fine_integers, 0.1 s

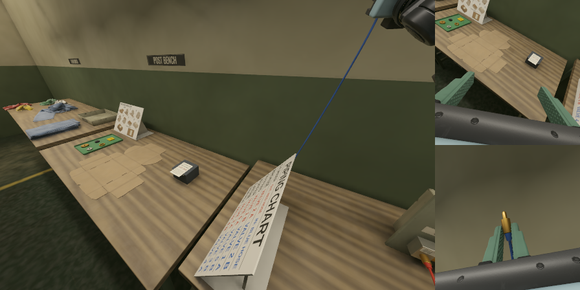R 652 -411 1550, 90 -26 36, -28 -96 -1, 15. L 359 516 1251, 83 -9 -55, -11 -99 0, 110. Base. Camera 169 0 1404, 87 0 -49, 0 -100 0
65228,-41079,154997,16411,-2448,23985,1462,35946,51567,125129,27197,-1491,14694,11000,0,0,0

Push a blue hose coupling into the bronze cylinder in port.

66715,-37826,154998,16632,-2111,24302,34,35995,51560,125137,27190,-1495,14699,11000,123,-543,-363
